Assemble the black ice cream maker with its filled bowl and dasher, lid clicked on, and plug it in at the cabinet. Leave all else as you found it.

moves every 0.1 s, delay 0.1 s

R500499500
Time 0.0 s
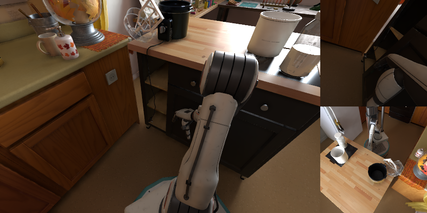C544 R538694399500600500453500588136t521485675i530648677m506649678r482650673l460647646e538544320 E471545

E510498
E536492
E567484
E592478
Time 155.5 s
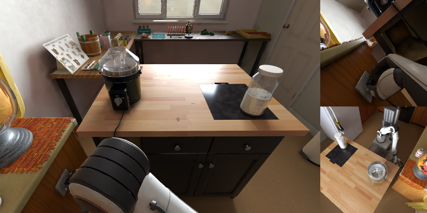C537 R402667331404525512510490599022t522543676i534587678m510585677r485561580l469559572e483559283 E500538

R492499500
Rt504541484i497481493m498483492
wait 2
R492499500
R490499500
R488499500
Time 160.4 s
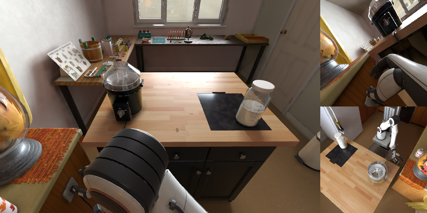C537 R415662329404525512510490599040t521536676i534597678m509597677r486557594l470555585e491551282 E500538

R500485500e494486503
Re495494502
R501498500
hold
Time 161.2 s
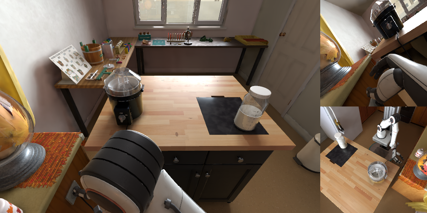C537 R415663329404525512510490599040t521536676i534597678m509597677r486557594l470555585e490554283 E500538

hold
hold
hold
hold
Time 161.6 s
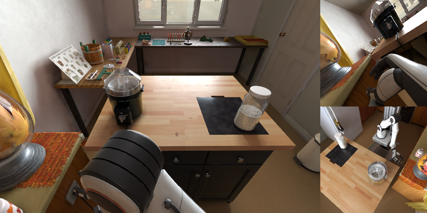C537 R415663329404525512510490599040t521536676i534597678m509597677r486557594l470555585e490554283 E500538

hold
hold
hold
hold
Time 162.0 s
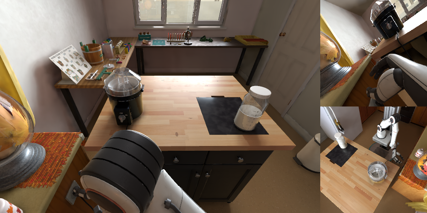C537 R415663329404525512510490599040t521536676i534597678m509597677r486557594l470555585e490554283 E500538

done
